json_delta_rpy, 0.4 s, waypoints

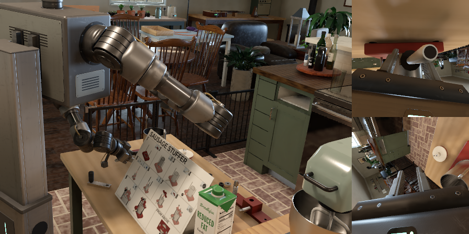R 545 -191 319, 82 0 -58, -58 0 -82, 29. L 437 -26 52, 79 -15 -59, 36 90 25, 55. Base. Camera -721 -1045 852, 77 53 -36, 59 -80 7

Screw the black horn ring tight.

{"right": {"position": {"x": -0.2, "y": 1.0, "z": 0.3}, "rotation": {"roll": -0.1, "pitch": 0.0, "yaw": 0.0}}, "left": {"position": {"x": -0.2, "y": -2.1, "z": 3.5}, "rotation": {"roll": -54.3, "pitch": 17.3, "yaw": -9.7}}, "base": {"forward": 0.2, "left": 0.0, "turn_left": 0.0}}
